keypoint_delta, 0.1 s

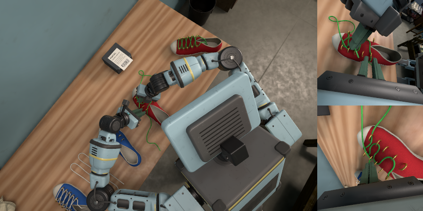R -83 1083 233, -46 87 -17, 88 44 -17, 1. L -73 1067 169, 58 72 37, 72 -25 -65, 12. Base. Camera 1175, 1 98 19, 100 -1 0

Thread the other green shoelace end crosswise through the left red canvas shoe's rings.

R500500500504501499496497500 L509504501497501505497498507 B500500500
